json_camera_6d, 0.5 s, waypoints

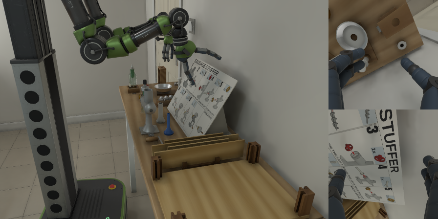R 168 -167 1094, 73 61 32, 68 -69 -23, 126, tips 0 -75 146, 12 74 147, -12 74 147. L 31 -319 1624, 1 92 39, 40 -36 84, 61, tips 0 39 146, 12 -39 146, -12 -39 146. Base. Camera 545, -1 -92 -40
{"right": {"position": [0.168, -0.167, 1.094], "rotation": [-0.083, -0.391, 0.917, 0.683, -0.692, -0.233], "gripper": 0.126, "thumb": [0.000, -0.075, 0.146], "index": [0.012, 0.074, 0.147], "middle": [-0.012, 0.074, 0.147]}, "left": {"position": [0.031, -0.319, 1.624], "rotation": [-0.914, -0.147, 0.377, 0.405, -0.362, 0.840], "gripper": 0.061, "thumb": [0.000, 0.039, 0.146], "index": [0.012, -0.039, 0.146], "middle": [-0.012, -0.039, 0.146]}, "base": [0.000, 0.000, 0.000]}

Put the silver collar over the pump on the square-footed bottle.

{"right": {"position": [0.168, -0.167, 1.094], "rotation": [-0.083, -0.392, 0.916, 0.682, -0.693, -0.234], "gripper": 0.126, "thumb": [0.000, -0.075, 0.146], "index": [0.012, 0.074, 0.147], "middle": [-0.012, 0.074, 0.147]}, "left": {"position": [0.083, -0.248, 1.720], "rotation": [-0.824, -0.219, 0.523, 0.567, -0.327, 0.756], "gripper": 0.062, "thumb": [0.000, 0.039, 0.146], "index": [0.012, -0.039, 0.146], "middle": [-0.012, -0.039, 0.146]}, "base": [0.000, 0.000, 0.000]}
